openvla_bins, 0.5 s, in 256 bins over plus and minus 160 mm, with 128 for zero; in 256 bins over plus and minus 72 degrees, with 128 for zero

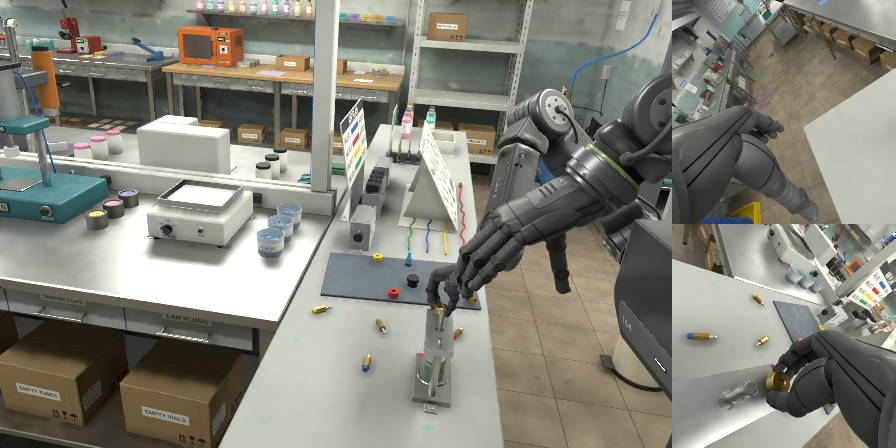R 210 166 1061, -5 91 41, -50 -38 78, 19, tips 12 24 104, 20 56 105, 5 55 105, -8 36 47, -18 35 43. L 178 58 536, -5 91 41, 100 5 0, 81, tips 13 10 103, 18 -89 104, 3 -90 105, -11 -90 102, -24 -88 86. Base. Camera 719, 5 -91 -41

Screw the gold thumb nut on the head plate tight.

128 129 128 132 49 92 84 128 121 129 128 132 129 128 133 129 128 127 128 128 128 128 128 128 128 128 128 128 255 128 128 128 128 128 128 128 128 128 128 128 128 128 128 128 128 128 128
